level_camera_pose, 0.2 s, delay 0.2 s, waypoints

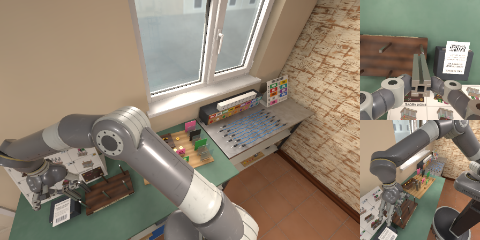R -507 658 236, -2 100 -2, -88 -3 -47, 17, tips 0 -21 175, 30 100 175, 0 20 178, -30 100 175. Base. Camera 963, 0 70 71, 100 0 0
R373665309498600498412497453017t500500500i500500500m500500500r500500500 B500500500

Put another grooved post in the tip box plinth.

R372666307498600499411497455003t500518493m500474488
